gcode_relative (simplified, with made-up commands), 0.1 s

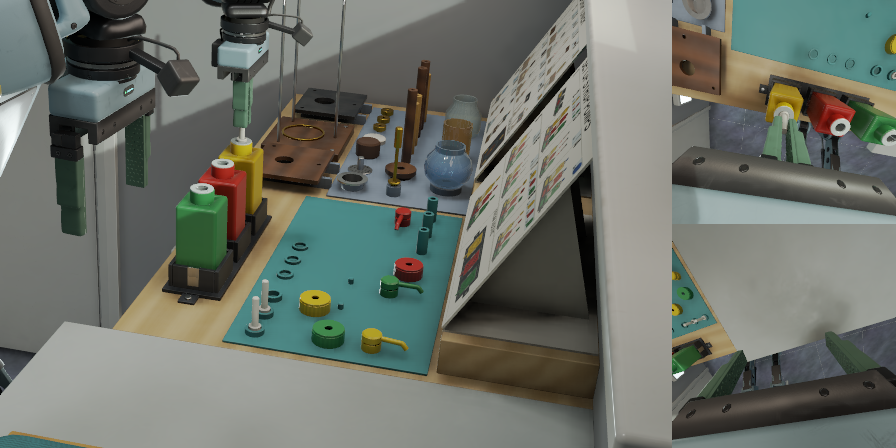R 443 -263 309, 0 0 -100, 0 -100 0, 110. L 343 331 178, 0 0 -100, 10 -100 0, 8. Base. Camera 887 -1062 717, -24 87 -43, 95 30 6

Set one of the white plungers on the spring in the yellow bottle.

T2 G91 G1 X0.5 Y-0.4 Z-2.3 A0.0 B0.0 C0.0 S0.0
